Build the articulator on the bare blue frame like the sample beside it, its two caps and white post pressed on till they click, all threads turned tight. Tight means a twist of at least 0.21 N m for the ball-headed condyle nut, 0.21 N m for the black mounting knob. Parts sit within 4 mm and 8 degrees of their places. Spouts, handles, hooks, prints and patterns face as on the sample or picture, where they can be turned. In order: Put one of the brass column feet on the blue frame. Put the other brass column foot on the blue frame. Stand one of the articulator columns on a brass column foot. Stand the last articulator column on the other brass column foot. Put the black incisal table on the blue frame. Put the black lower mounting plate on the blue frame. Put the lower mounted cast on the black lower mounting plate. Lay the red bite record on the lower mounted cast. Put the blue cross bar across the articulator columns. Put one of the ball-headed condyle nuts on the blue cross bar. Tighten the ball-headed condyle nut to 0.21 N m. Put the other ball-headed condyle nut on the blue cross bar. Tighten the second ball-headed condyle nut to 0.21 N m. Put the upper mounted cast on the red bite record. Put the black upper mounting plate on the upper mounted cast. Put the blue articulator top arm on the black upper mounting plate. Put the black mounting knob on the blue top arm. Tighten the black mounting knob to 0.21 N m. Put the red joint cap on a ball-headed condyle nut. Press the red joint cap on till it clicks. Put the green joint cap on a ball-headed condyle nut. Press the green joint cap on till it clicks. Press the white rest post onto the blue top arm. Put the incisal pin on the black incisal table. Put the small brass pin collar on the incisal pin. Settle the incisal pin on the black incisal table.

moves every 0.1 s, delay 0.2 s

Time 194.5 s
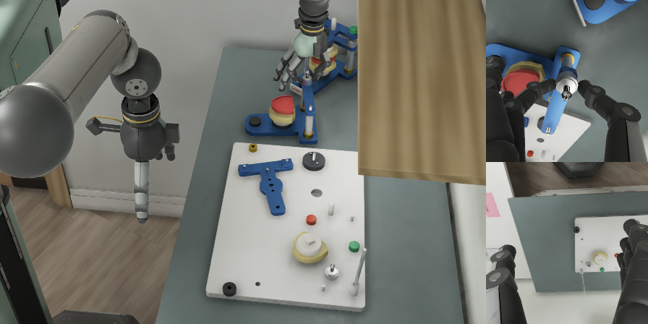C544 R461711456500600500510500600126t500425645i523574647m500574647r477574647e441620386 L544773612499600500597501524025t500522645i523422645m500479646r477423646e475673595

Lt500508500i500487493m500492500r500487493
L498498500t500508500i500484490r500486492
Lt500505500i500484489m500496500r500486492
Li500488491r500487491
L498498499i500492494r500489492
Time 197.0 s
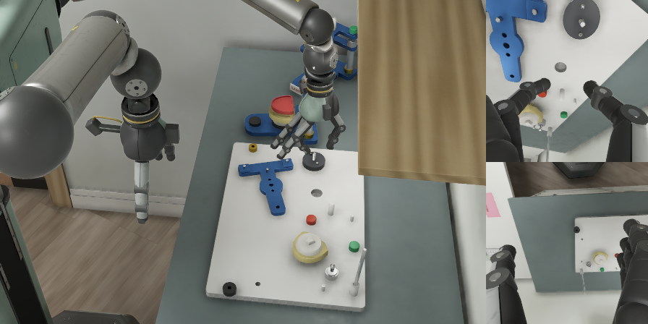C544 R461711455500600500510500600126t500425645i523574647m500574647r477574647e441620386 L546773538506598480596500528040t500530645i523397629m500472646r477397629e480675583

L501504444495499498500
L500504444495499498500
L501503445495499498500
L500504445495499498500
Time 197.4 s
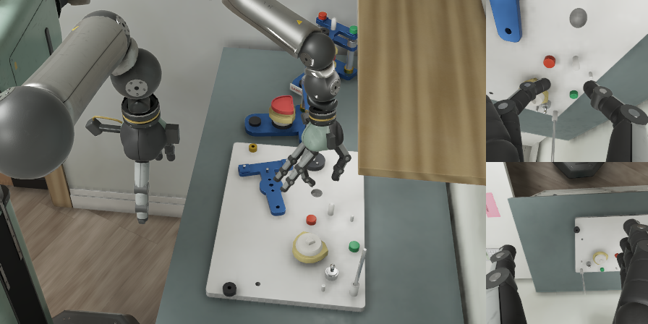C544 R461711455500600500510500600126t500425645i523574647m500574647r477574647e441620386 L547775513508596474595501530040t500530645i523397629m500472646r477397629e483679571

L501504445496499498500
L501504447496499498500
L501504449
L500505456497500499500
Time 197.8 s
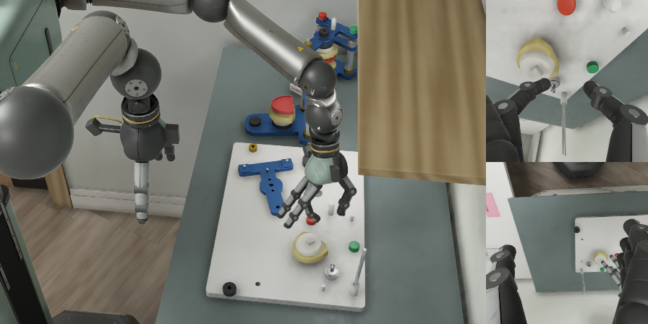C544 R461711455500600500510500600126t500425645i523574647m500574647r477574647e441620386 L547777489510594468595501531040t500530645i523397629m500472646r477397629e484684554

L499507467
L500510483499499499500
L499509493499499499500
L498505499
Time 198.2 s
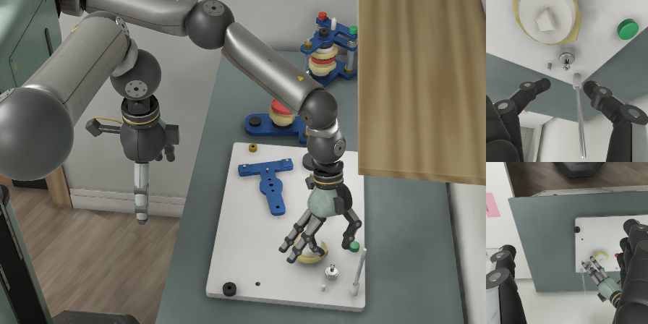C544 R461711455500600500510500600126t500425645i523574647m500574647r477574647e441620386 L548780471511593464595501532040t500530645i523397629m500472646r477397629e482687538

hold
hold
hold
hold
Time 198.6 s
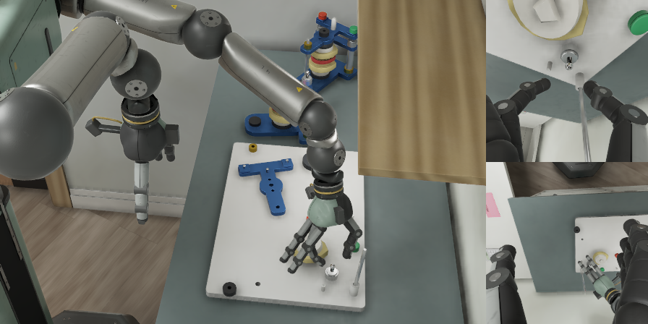C544 R461711455500600500510500600126t500425645i523574647m500574647r477574647e441620386 L548783470512592464595501532040t500530645i523397629m500472646r477397629e482689537

hold
L499499503
L499499504
L498499503
hold
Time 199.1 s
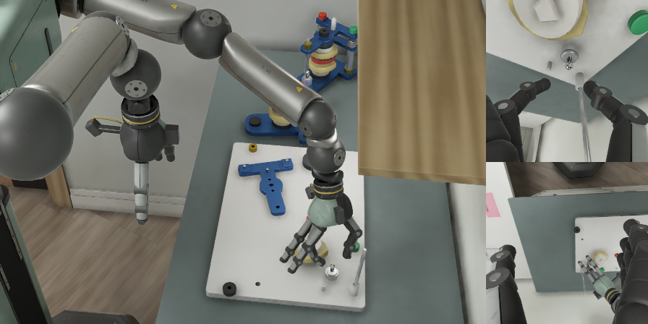C544 R461711455500600500510500600126t500425645i523574647m500574647r477574647e441620386 L548783470512592464595501532040t500530645i523397629m500472646r477397629e482689537

hold
L498504501
L498510501
L497515501
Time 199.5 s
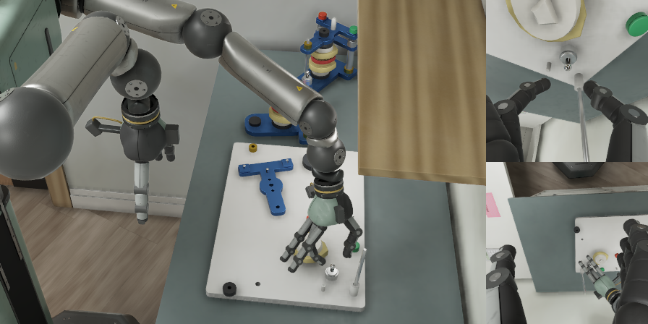C544 R461711455500600500510500600126t500425645i523574647m500574647r477574647e441620386 L548783471512592464595501532040t500530645i523397629m500472646r477397629e481689537

L497518501
L498519502
L498516501e489512477
L498512501e491510482
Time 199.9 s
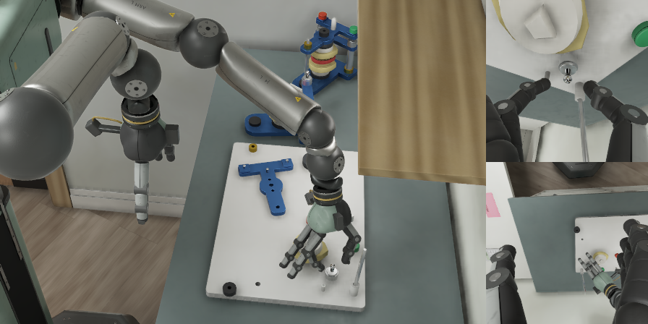C544 R461711455500600500510500600126t500425645i523574647m500574647r477574647e441620386 L548791471512592464595501532040t500530645i523397629m500472646r477397629e478694530

L498507501
L497503502
hold
hold
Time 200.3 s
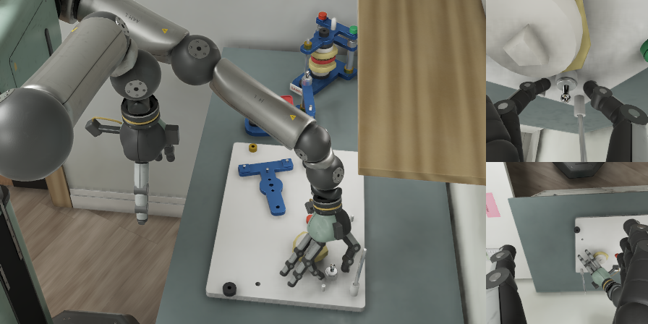C544 R461711455500600500510500600126t500425645i523574647m500574647r477574647e441620386 L548796470511592464595501532040t500530645i523397629m500472646r477397629e476697525

hold
hold
hold
L496498502
hold
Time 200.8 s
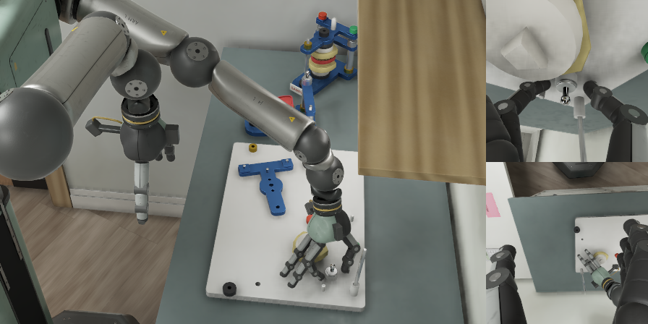C544 R461711455500600500510500600126t500425645i523574647m500574647r477574647e441620386 L548796470512592464595501532040t500530645i523397629m500472646r477397629e476697525

L496497503
hold
L497498502
hold
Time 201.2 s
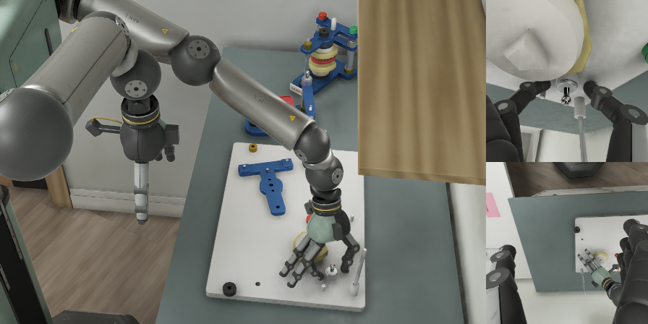C544 R461711455500600500510500600126t500425645i523574647m500574647r477574647e441620386 L548796471512592464595501532040t500530645i523397629m500472646r477397629e477696527

Lt500497500m500503500
L496499502t500496500m500504500
Lt500496500
Lt500496500m500504500
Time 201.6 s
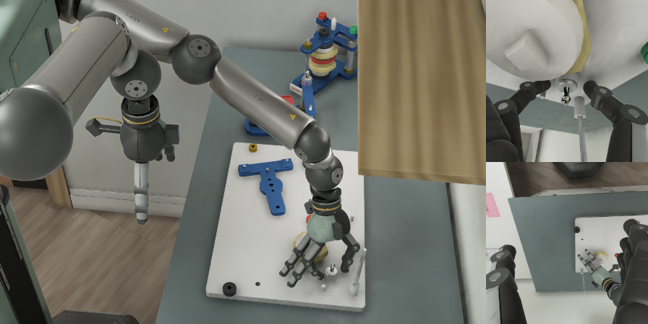C544 R461711455500600500510500600126t500425645i523574647m500574647r477574647e441620386 L548796471512592464595501532038t500529645i523397629m500473646r477397629e476697527

Lt500496500m500504500
Lt500496500m500504500
Lt500496500m500504500
Lt500496500m500504500
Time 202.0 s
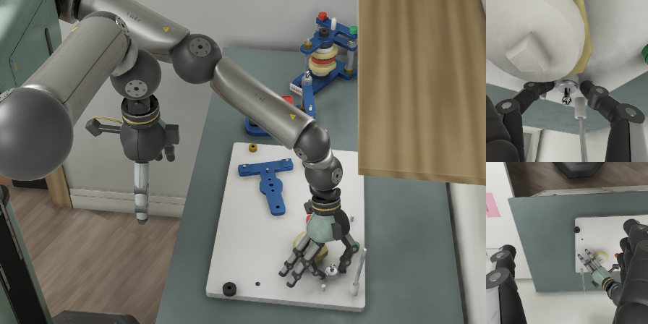C544 R461711455500600500510500600126t500425645i523574647m500574647r477574647e441620386 L548796471512592464595501532029t500524644i523397629m500478646r477397629e477697527

Lt500499500m500504500
Lt500496499i500501501m500507498r500502501
Lt500490497i500504503m500516494r500506505
Lt500485494i500507506m500523490r500506505
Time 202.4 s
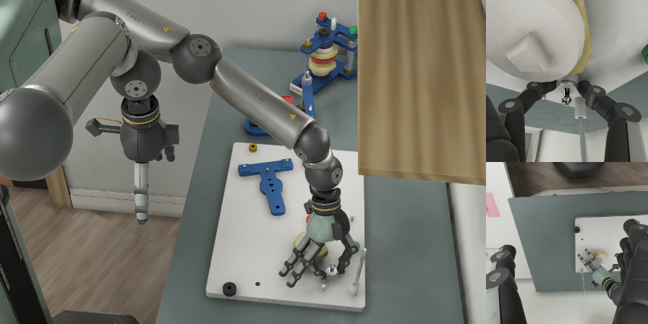C544 R461711455500600500510500600126t500425645i523574647m500574647r477574647e441620386 L548796471512592464595501532024t500522645i523397629m500480647r477397629e477697527

L497494502i500506505r500506505
L497487502t500484494i500506505r500506505
L497479505500499500500i500506505m500522491r500507505
L496470509500498500500i500507505r500507504
